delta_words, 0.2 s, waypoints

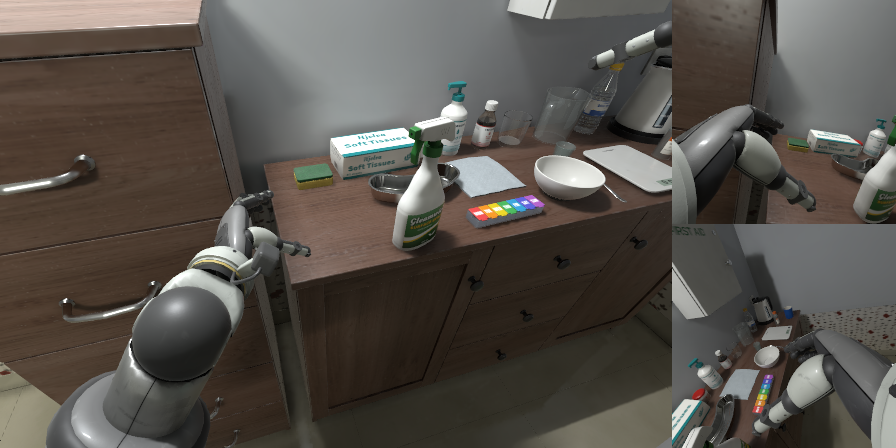R 294 86 336, -17 60 78, 98 5 18, 81, tips 13 -10 103, 18 89 104, 3 90 105, -11 90 102, -24 88 86. L -70 288 336, 59 48 65, 57 32 -75, 81, tips 13 10 103, 18 -89 104, 3 -89 105, -11 -90 102, -24 -88 86. Camera 492, 0 65 76, 100 0 0

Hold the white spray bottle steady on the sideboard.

R left 15 down 31 away 25 tipnear 1 ccw 5 tipleft 3 L right 41 down 17 away 17 tipnear 3 tipright 2
